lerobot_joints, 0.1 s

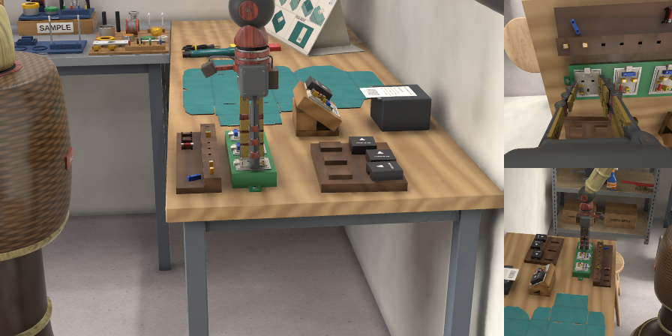R joints 8 23 36 92 0 28 -12, 567 -70 55, 0 0 -100, -8 100 0, 43. Torso joints 226. Base. Camera 569 -1565 603, 0 93 -36, 100 0 -1
{"j1.pos": 7.6, "j2.pos": 23.5, "j3.pos": 36.5, "j4.pos": 91.6, "j5.pos": 0.3, "j6.pos": 28.3, "j7.pos": -12.4, "grip.pos": 33, "t1.pos": 225.9, "forward.pos": 0.0, "left.pos": 0.0, "turn_left.pos": 0.0}

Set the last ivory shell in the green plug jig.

{"j1.pos": 7.6, "j2.pos": 23.4, "j3.pos": 36.6, "j4.pos": 91.7, "j5.pos": 0.2, "j6.pos": 27.9, "j7.pos": -12.2, "grip.pos": 44, "t1.pos": 225.9, "forward.pos": 0.1, "left.pos": 0.0, "turn_left.pos": 0.0}
